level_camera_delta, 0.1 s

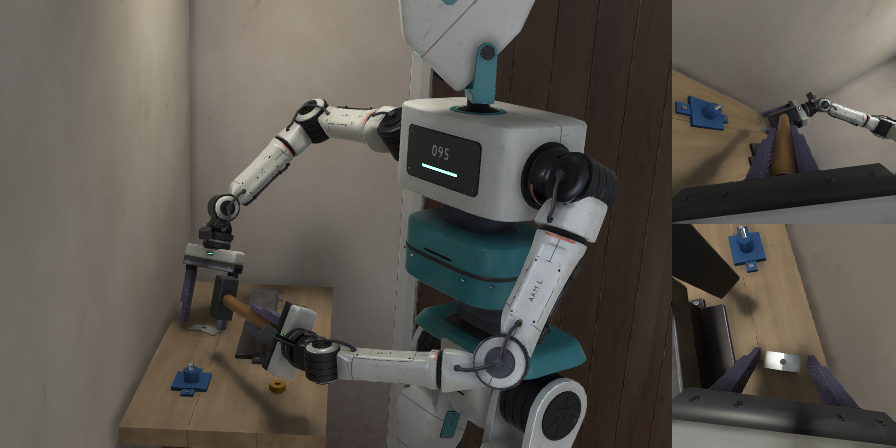R -268 765 1815, -14 94 -32, -92 0 39, 86. L -131 653 1574, -52 6 85, 31 -92 26, 25. Base. Camera 1533, 1 28 96, 100 -4 0

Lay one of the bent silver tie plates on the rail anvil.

R501510501500500500472 L501494501506500503475 B500500500
